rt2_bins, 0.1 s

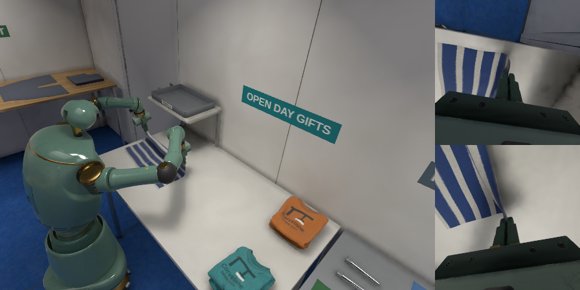R 593 -230 101, 19 -1 -98, 98 -2 19, 3. L 592 211 103, 21 0 -98, 98 0 21, 2. Base. Camera -31 -1174 997, 56 60 -56, 76 -65 5

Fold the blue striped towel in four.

0 119 129 125 129 132 128 241 120 129 125 128 132 128 255 128 128 128
